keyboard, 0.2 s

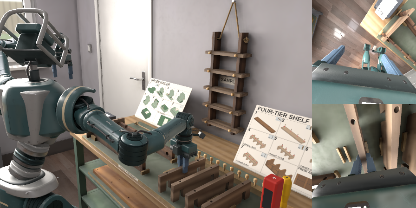R 112 569 1003, 1 100 0, 61 -1 -79, 15. L -525 287 1535, 0 100 0, 88 0 -48, 110. Base. Camera 643, 0 28 96, 100 0 0

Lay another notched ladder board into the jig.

R> r26 w1 x7
